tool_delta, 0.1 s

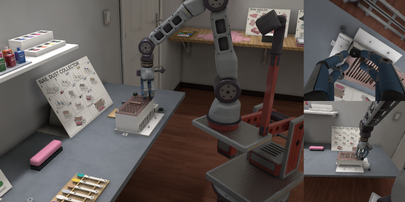R -22 631 1515, 1 100 0, 20 -1 -98, 28, tips 18 -22 147, 18 22 147, -18 22 146, -18 -22 147. Base. Camera 1530, 0 40 92, 100 0 0

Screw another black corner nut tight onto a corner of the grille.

R503509500500500437501t500500500i500500500m500500500r500501500
